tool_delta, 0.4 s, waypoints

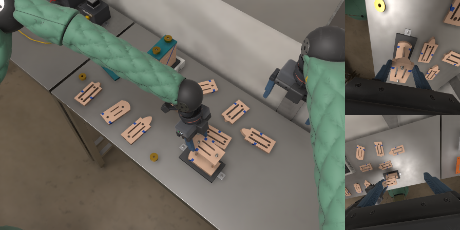R 300 648 393, 0 100 0, 77 0 -64, 110. L 95 883 405, 22 96 -19, 64 0 77, 55. Camera 1879, 1 87 49, 100 -2 0

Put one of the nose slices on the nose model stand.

R501500501500500500500 L509500529500500500490
